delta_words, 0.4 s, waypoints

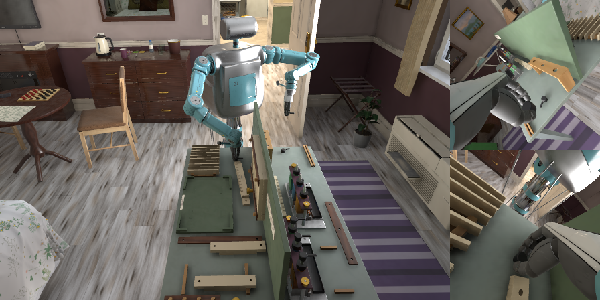R 43 1038 1548, -1 100 -5, 25 5 97, 23, tips 15 25 124, 21 63 125, 4 64 125. L 368 836 1747, 0 100 0, 17 0 98, 22, tips 15 -29 124, 21 -65 125, 5 -66 125. Base. Camera 1050, -1 54 84, 100 2 0

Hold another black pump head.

R up 30 close 16t500507499i500499499m500497499 L right 18 up 2 near 3 ccw 6 close 15t501495499i500503499m499502499
